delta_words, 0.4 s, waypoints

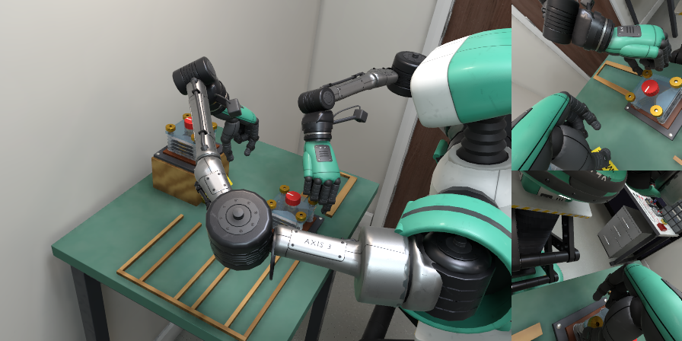R 196 629 800, -1 100 -1, 17 0 -98, 25, tips 10 16 125, 15 69 126, 6 43 74, -10 40 66, -21 39 59. L 7 548 850, 0 100 -1, -79 0 -62, 16, tips 14 -25 124, 16 -69 126, 6 -43 74, -10 -40 66, -21 -39 60. Base. Camera 709, 5 57 82, 100 -8 0

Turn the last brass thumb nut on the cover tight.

R right 10 near 2 tipaway 0 close 8t506509500i500500500m500500500r500500500l500500500 L right 1 up 1 near 1 tipaway 0 close 1t500500499i500500500m500500500r500500500l500500500 B500500500
